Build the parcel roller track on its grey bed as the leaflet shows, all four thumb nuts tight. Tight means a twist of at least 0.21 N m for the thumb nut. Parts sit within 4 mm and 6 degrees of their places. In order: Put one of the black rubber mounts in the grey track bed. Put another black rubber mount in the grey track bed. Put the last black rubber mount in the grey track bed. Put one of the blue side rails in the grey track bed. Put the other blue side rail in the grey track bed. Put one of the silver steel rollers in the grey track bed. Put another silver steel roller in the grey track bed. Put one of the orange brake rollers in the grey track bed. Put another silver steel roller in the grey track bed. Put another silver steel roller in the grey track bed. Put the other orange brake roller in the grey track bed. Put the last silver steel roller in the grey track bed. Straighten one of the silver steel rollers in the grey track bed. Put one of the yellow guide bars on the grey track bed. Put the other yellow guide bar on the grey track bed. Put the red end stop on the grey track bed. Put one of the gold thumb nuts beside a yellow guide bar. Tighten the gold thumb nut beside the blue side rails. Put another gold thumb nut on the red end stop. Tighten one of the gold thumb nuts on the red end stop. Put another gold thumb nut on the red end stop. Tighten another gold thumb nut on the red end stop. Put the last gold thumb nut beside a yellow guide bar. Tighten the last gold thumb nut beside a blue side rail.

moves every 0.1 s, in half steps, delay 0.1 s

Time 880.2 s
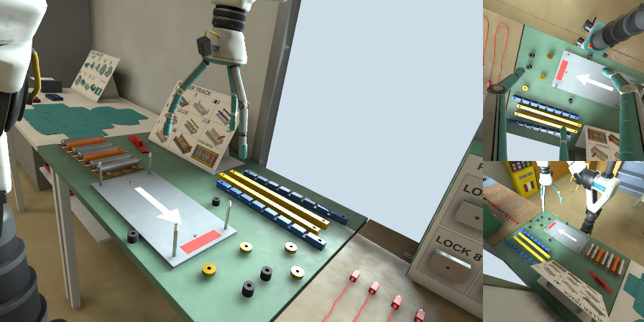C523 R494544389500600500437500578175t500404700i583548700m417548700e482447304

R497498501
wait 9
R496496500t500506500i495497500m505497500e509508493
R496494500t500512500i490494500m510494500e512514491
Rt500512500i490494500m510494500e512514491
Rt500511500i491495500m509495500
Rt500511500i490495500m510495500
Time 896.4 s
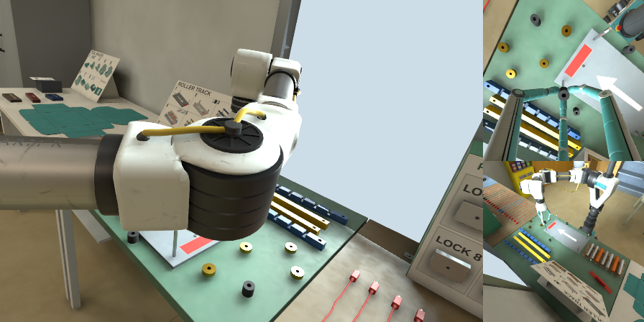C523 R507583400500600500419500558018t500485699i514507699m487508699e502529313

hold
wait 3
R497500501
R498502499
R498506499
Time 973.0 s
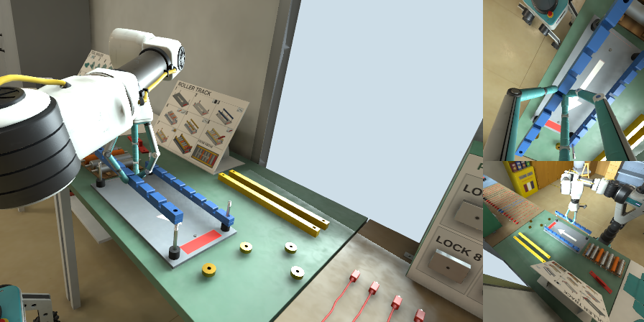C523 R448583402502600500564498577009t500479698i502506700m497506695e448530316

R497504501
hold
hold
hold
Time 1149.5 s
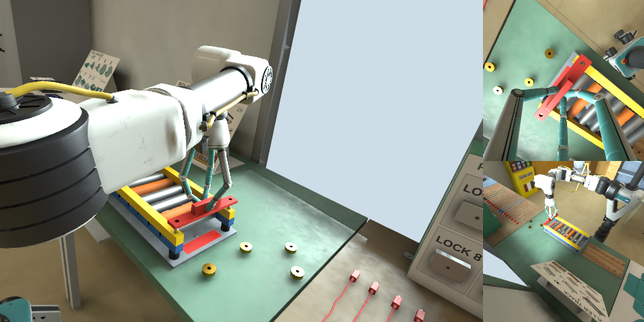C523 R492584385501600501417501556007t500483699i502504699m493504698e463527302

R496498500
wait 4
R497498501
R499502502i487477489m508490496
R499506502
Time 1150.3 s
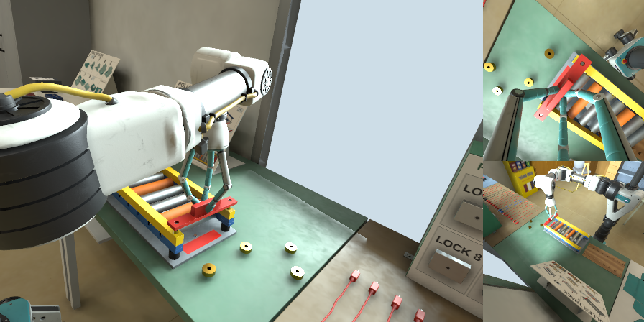C523 R492585385501600501417501556007t500483699i502505699m493504698e463527302

R497510501
R497512501
R497512501
R497506501501498498500
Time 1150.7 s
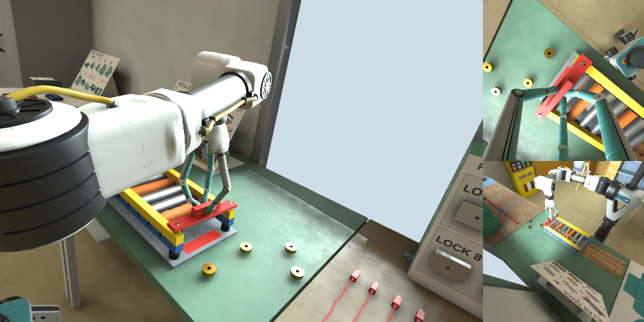C523 R492587385501600501417501556007t500483699i501505699m492504698e463528302

hold
hold
R497498501
hold
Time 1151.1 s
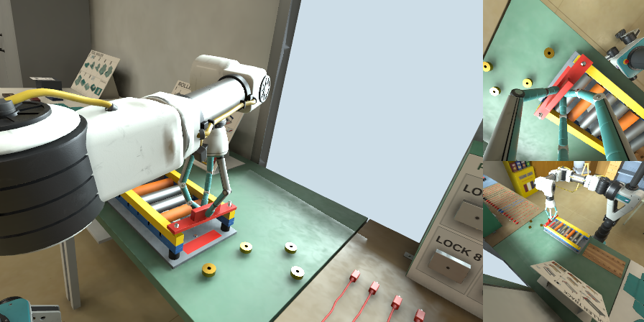C523 R492588385502600501417501556007t500483699i501505699m492504698e462528301

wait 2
R498496499
R498498496500498500500
hold
R497500498
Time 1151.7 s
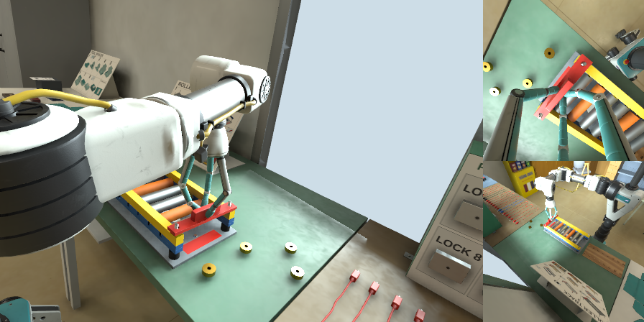C523 R493588385502600501417501555007t500483699i501505699m492504698e462528301

hold
R496498502
hold
hold
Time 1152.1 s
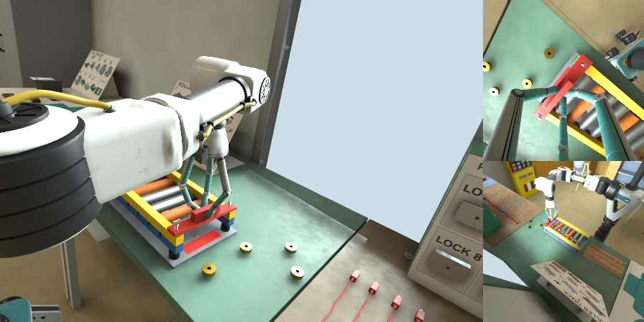C523 R492588385502600501417501555007t500483699i501505699m492504698e462528301

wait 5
R496498500
R496500500500502500500t501524491
hold
hold
hold
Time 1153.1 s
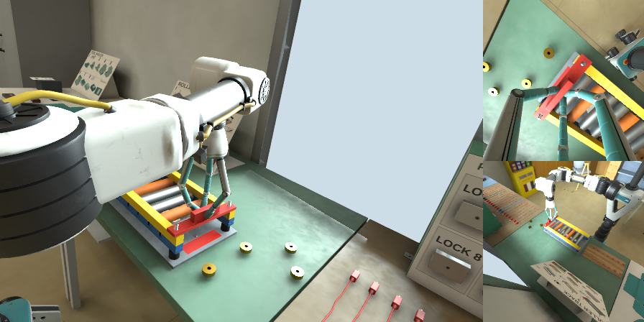C523 R492589385502600501417501556007t500483699i501505699m492504698e462528301

Rt501519494i490483493m506492497
Rt500506498i497494498m502497499
Rt500499500i501500500m499500500
R497498501t500499500i501500500m499501500
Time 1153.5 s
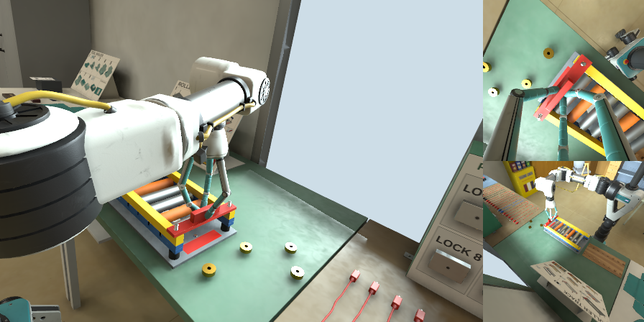C523 R492589385501600501417501556009t500482699i502505699m492504698e462528301

Rt500499500i502501500m498501500
Rt500499500i502501500m498501500
Rt500495500i507503500m494503501
Rt500489500i519508500m489506501
Rt500492500i517506500m490506501
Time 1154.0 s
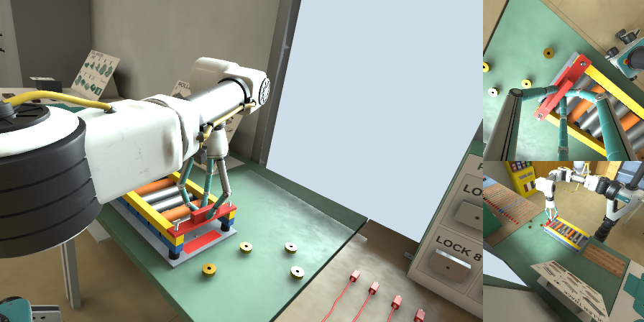C523 R492589385502600501417501556019t500477699i507508699m487507699e462528301

Rt500497500
Rt500503500
Rt500504500m499501500
hold
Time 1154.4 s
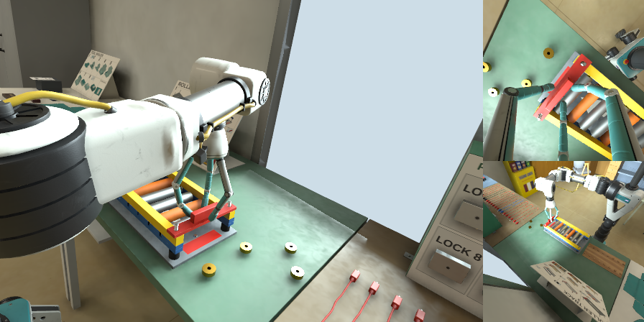C523 R492589385501600501417501556038t500473699i522513699m479512699e462528301

Rt500501500
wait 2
R496476500
R498454499t500497500i503501500m497502500
R502434501500492500500t500496500m496502500
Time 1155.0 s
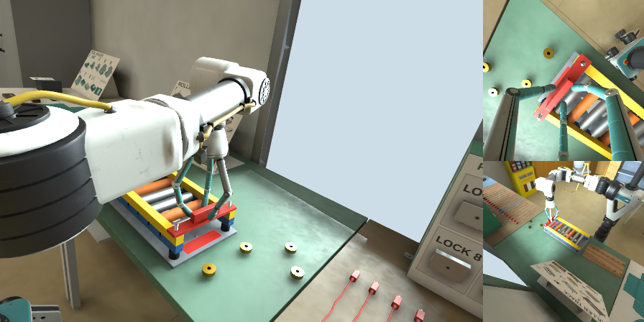C523 R492587385501600501417501556038t500475699i522513699m478512699e462528301

R506432501500480500500
R516446500500458500500e504482509
R528466500500438500500
R538486499498424499500i501500500
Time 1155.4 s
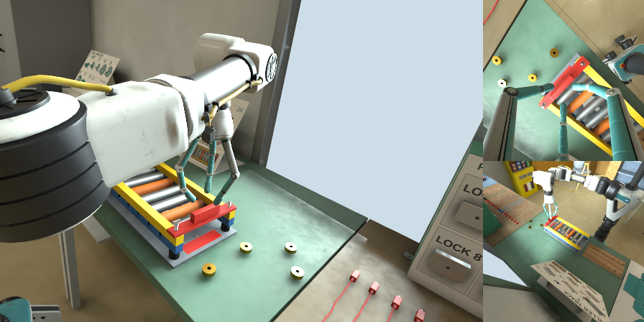C523 R495577385501600502409500541045t500471700i525514699m474514699e463525303

R541498501498416499500
R541508501498412499500
R541512501498412499500
R541516501498412499500
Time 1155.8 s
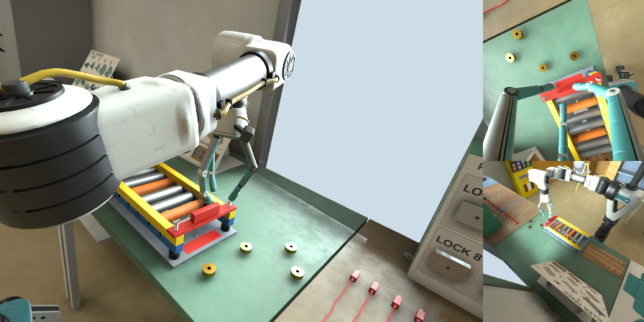C523 R502577385500600501400500491046t500471700i526514699m474514699e465525306

R542520500498412499500
R540526499498412499500e506504513
R539528500501412498500e506502513
R539532500501412498500
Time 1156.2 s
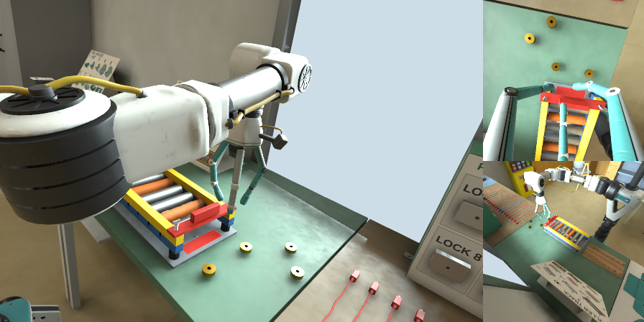C523 R510582384499600500419499441046t500471700i526514699m474514699e466526309

R541538501501414498500
R538546499499418497500
R534550502499426497500
R523548500499446497500
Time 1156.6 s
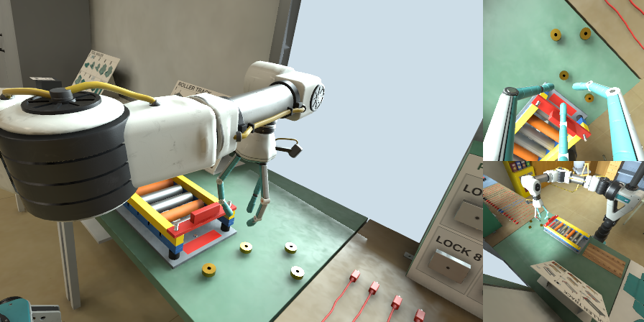C523 R518589384500600500460500408046t500471700i526514699m474514699e467528312

R514542499501466498500
R505526499501482498500
hold
R497500501
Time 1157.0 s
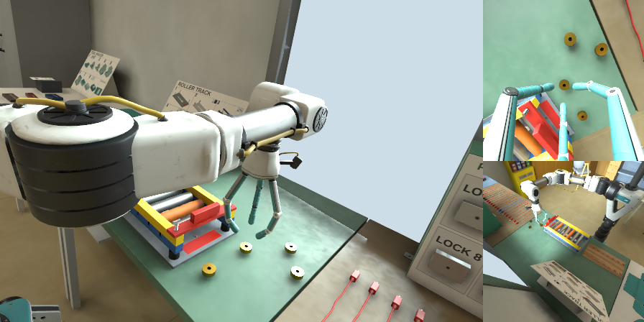C523 R521596384500600500480500402046t500471700i526514699m474514699e468530312

hold
hold
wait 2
R497516501
R500536500
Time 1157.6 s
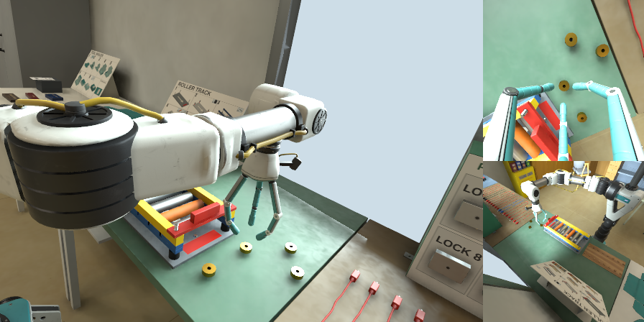C523 R521597384501600500480500402046t500471700i526514699m474514699e468530312

R500550500
R500548500
R497542501
R497534501
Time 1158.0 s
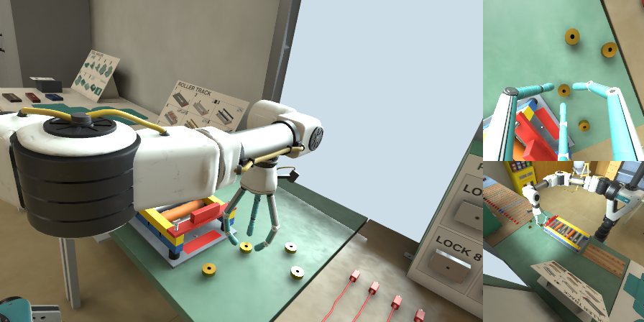C523 R521606384500600500480500402046t500471700i526514699m474514699e468533312

R497522501
hold
hold
Rt500503500i498499500m502499500
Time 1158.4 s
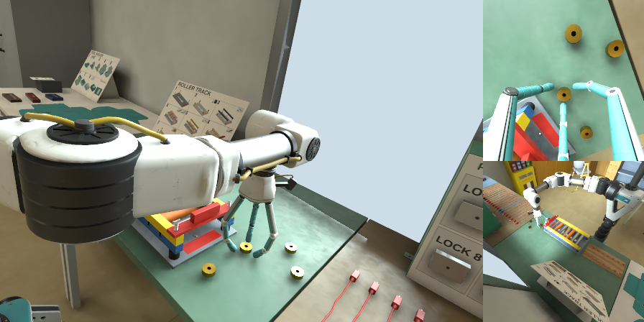C523 R521609384501600500480500402046t500471700i526514699m474514699e468534312

Rt500505500i496498500m504498500
Rt500505500
Rt500505500i496498500m504498500
Rt500505500i496498500m504498500
Rt500505500m504498500
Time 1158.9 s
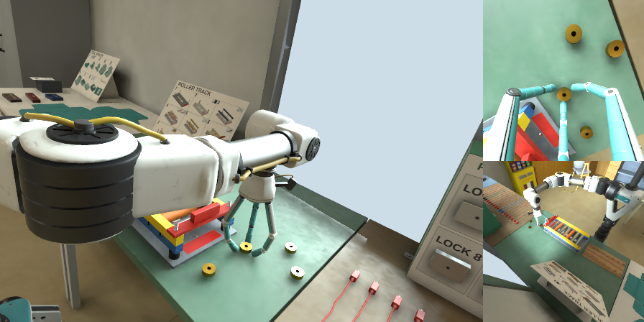C523 R521609384501600500480500402034t500478699i521512699m479512699e468534312

Rt500505500i497498500m504498500
Rt500505500i497498500m504498500
Rt500505500i496498500m504498500
Rt500502499i497499499m503498499
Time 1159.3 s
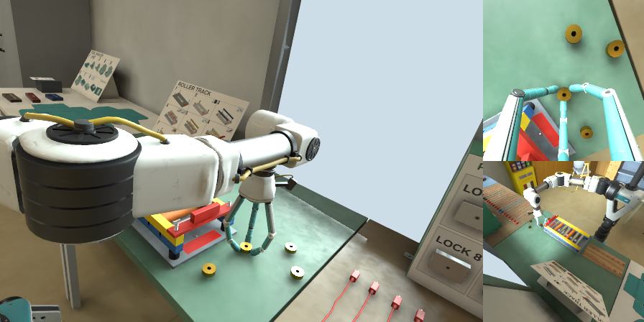C523 R521609384501600500480500402026t500483700i518510700m483510700e468534312

Rt500506497i492496497m508495497
Rt500510496i487493495m513492495
Rt500511497i487492496m514492495
Rt500510497
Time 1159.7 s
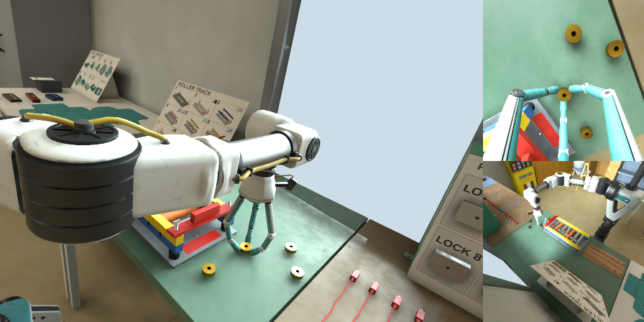C523 R522609384501600500480500402024t500484699i517510699m483510699e468534312

Ri488493496
Rm514491495
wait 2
R497478501
R495454501500498500500
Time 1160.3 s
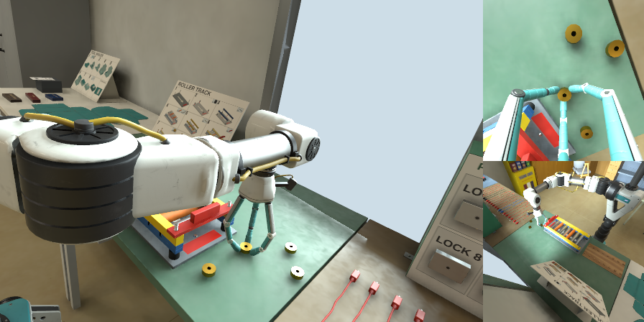C523 R521609384501600500480500402023t500484699i517510699m483510699e468534312

R488424509500490500500
R475406518500478500500e504468512
R458400535497458501500
R440406550497440501500
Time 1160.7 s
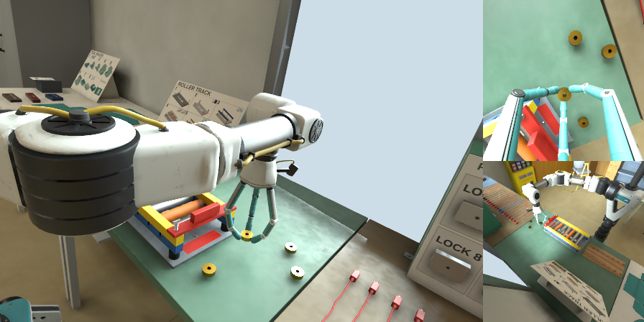C523 R519596386501600500489501401023t500484699i517510699m483510699e468529313

R424422564498422499500
R414436572500412500500
R409450578500404500500
R405462580499402502500
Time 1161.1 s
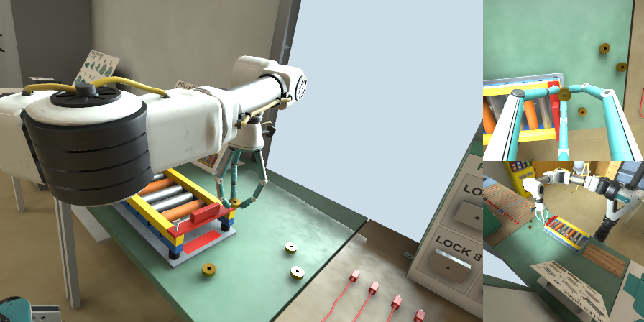C523 R507583398501600500536500407023t500484699i517510699m483510699e470525319

R404472582499400502500e511486551
R403478584499398502500
R401484583499398502500
R400490585499396502500
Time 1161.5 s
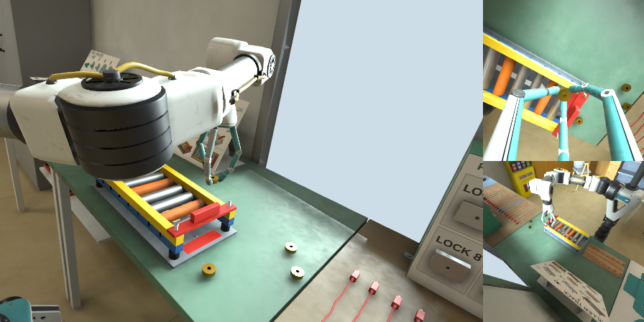C523 R490579413501600500584499446023t500484699i517510699m483510699e472522330

R403494584500396500500
R403498584500396500500
R401502583500398500500e504498579
R401504583499398502500e501498580
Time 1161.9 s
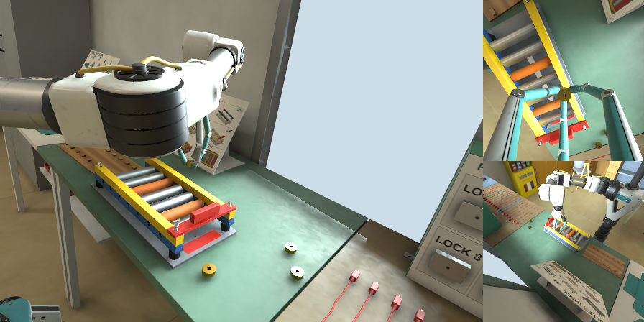C523 R474578429501600499600499508023t500484699i517510699m483510699e474522344

R401508583501398503500e497500587
R401510583501396503500
R401514583500396500500
R404516582500398500500
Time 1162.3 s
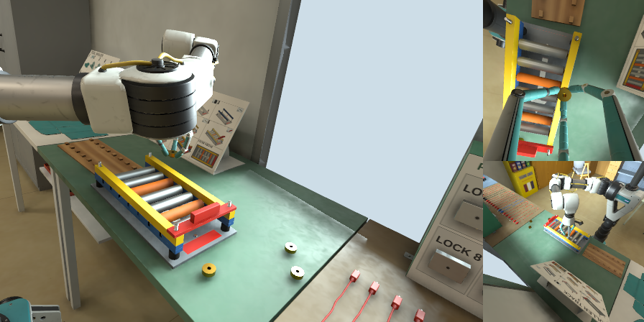C523 R457580444500600500575500566023t500484699i517510699m483510699e473522361

R412518576500406500500
R422520567502418501500t500508497i487494495m515492494
R440520550502438501500
R457518533502458501500
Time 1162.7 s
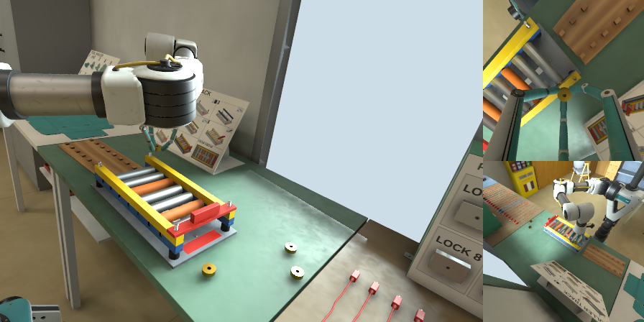C523 R442584458500600500529500596023t500484699i516510699m483510699e470524376

R476510516500478500500
hold
hold
R497498501
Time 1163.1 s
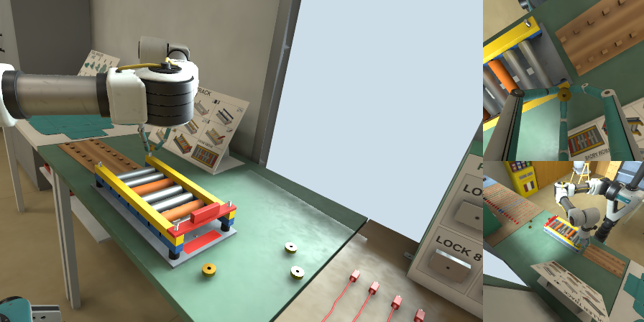C523 R438586461500600500515500599023t500484698i516510699m483510699e469525379

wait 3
R497500501
R496504500
R496508500
R497510498
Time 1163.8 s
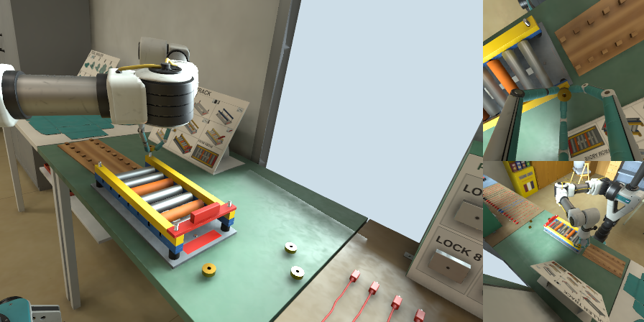C523 R438587461500600500515500599023t500484698i516510699m483510699e469525379

R497510498
R498510499500498500500
R497508501
hold
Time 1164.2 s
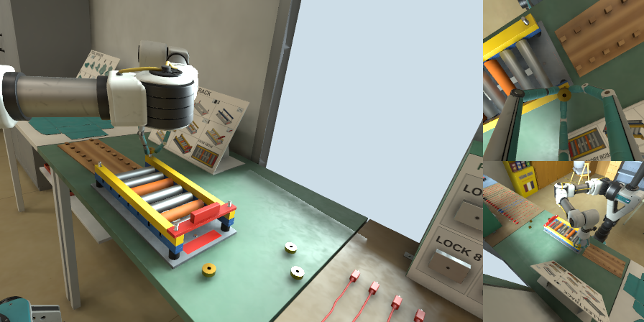C523 R438589461500600500514500599023t500484698i516510699m483510699e469527378

hold
hold
R496502500t500510498i485492495m517490494
R496504500500508500500t500513496i481490493m521488491
R496504500500548500500t500514496
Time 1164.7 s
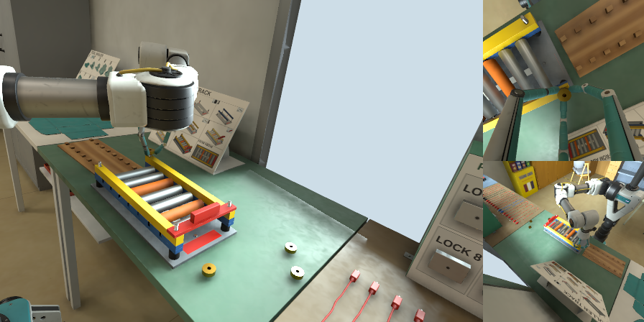C523 R438590461500600500515500599023t500484699i516509699m483509699e469527379

R496500502501594498500i481490493m522488491e500496500
R495498501501624498500
R493498503501634498500
R495498504502638501500
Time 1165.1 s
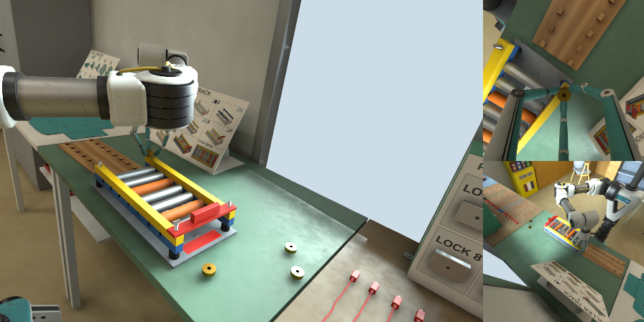C523 R438590461501600500572500569023t500484699i516509698m484510699e469526379

R495498504502638501500e499496502
R497498505502640501500
R497498505500638500500
R497498505500638500500
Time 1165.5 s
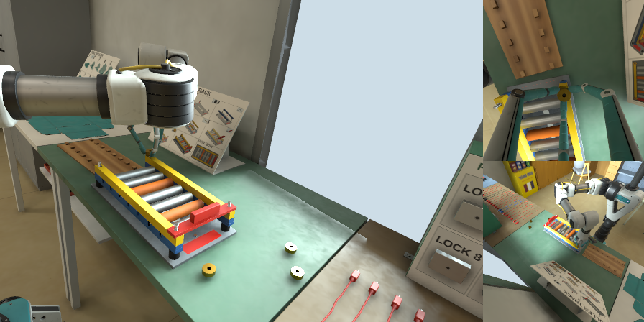C523 R438590461500600500600500490023t500485699i516509698m483510699e469525379

R497498505500638500500
R500498504501640498500m521486492e500490496
R501498503501640498500
R501498503501640498500
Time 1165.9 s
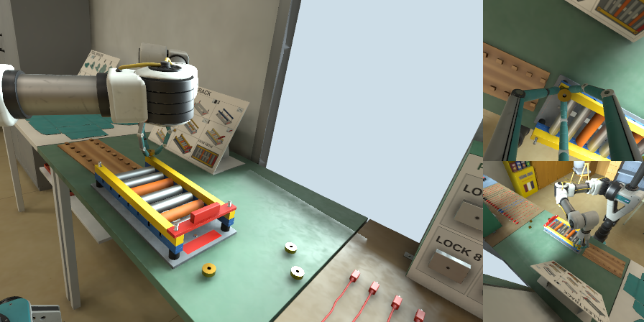C523 R438590462500600500558500419023t500485699i516509699m483510699e469524379

R501498503500638500500
R502498501500638500500
R500498500500638500500
R500498500501640498500i480491492m521486491
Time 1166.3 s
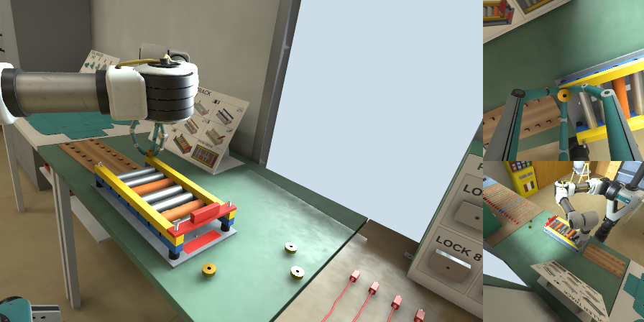C523 R439590462500600500477500403023t500485699i516509699m483510699e469523379

R500498500501640498500e501490494
R498498499501638498500
R498498499500638500500
R498498499500638500500
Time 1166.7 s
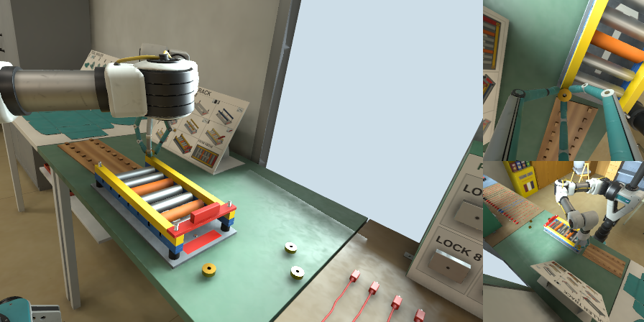C523 R439590461500600500411500454023t500485699i516510699m484510699e469521378

R498498499500640500500
R497498498501640498500
R497498498501640498500e502488489
R497498498500638500500
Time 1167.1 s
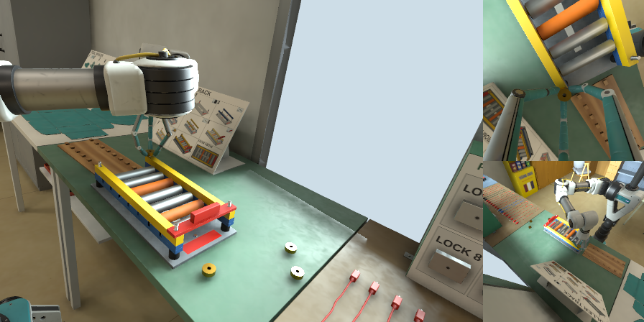C523 R439590461501600500407501537023t500485699i516509698m484510699e469520378

R496498500502630501500
R496498500500592500500
hold
R497498501500514500500
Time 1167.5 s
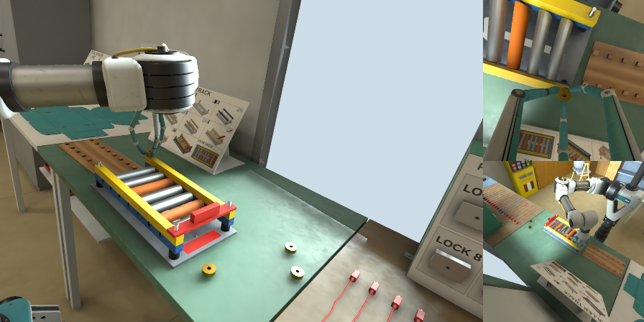C523 R439590461500600500445500583023t500485699i516509698m483510699e469518378

hold
hold
Rt499510497i485494495m516489494
R497496501t500503499i495498499m506496498
R496494502t500499500i501500500m499500500
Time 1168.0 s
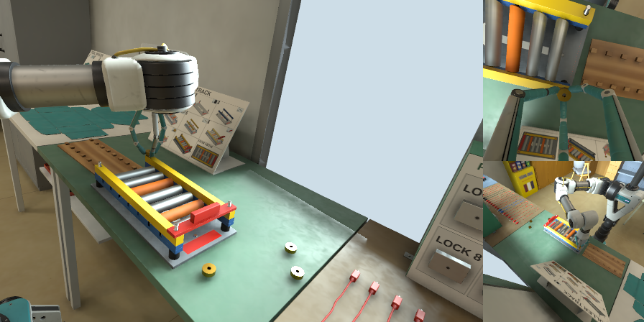C523 R439590461500600500446500584023t500484699i517509699m483510699e469519377

R497492505500492500500t500499500i501501500m499501500
R497494505500452500500t500499500i501501500m498501500
R495496504500406500500t500499500i501501500m498501500
R496498502500374500500t500498500i502501500m498501500
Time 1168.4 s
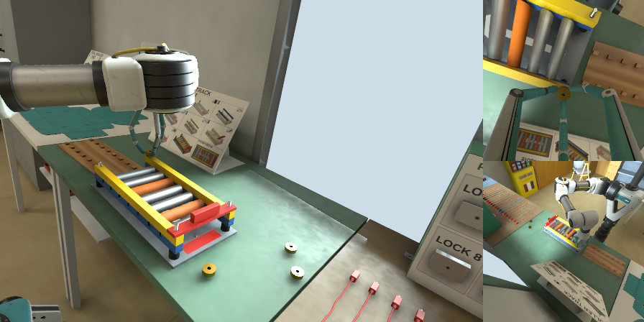C523 R439590461500600500426500567029t500480700i518510699m481511699e469519378

R496498502500362500500t500499499i501501500m500501500
R497498501499360497500i499500500e502504497
R497498498501358498500t500498500i499500500
R496496500500358500500i500499500m499500500
